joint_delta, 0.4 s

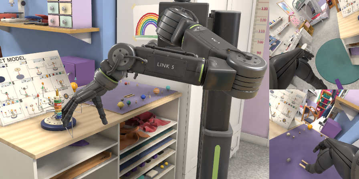R joints -50 34 43 132 48 -57 31, 300 -428 129, 13 24 -96, 88 -47 0, 27, tips 13 13 104, 13 67 105, 6 37 62, -9 34 55, -18 33 50. L joints 115 134 -113 134 66 -62 14, 286 470 217, 0 0 -100, -99 -17 0, 81, tips 13 10 103, 18 -89 104, 3 -90 105, -11 -90 102, -24 -88 86. Torso joints 810. Base. Camera 57 1223 525, 13 -95 -27, -99 -14 2

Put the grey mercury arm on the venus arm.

R465327509455479578373499t500501500i500500500m499500499r500500499l499500499 L500500499500499501501500 B500500500
